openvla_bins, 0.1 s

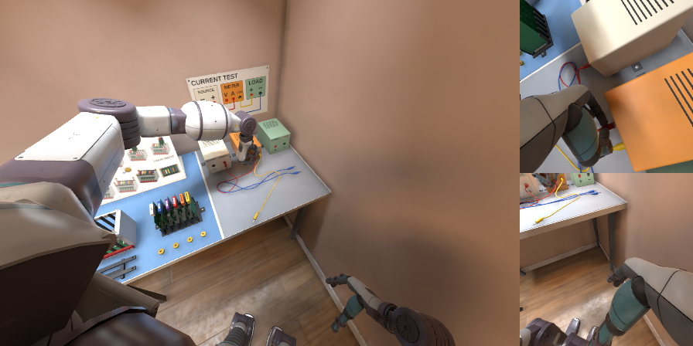R 255 446 599, -54 68 50, 25 -44 86, 119, tips 21 -14 152, 30 130 154, 6 130 154. L -29 -79 955, 55 28 78, 62 -77 -15, 0, tips 23 -45 133, 27 -70 135, 9 -56 79. Base. Head 19 49. Camera 724, 0 -65 -76

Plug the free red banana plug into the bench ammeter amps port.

128 128 128 128 128 128 255 128 128 128 128 128 128 128 128 128 128 128 129 135 125 129 0 128 128 128 128 128 128 128 129 128 128 128 128 128 128
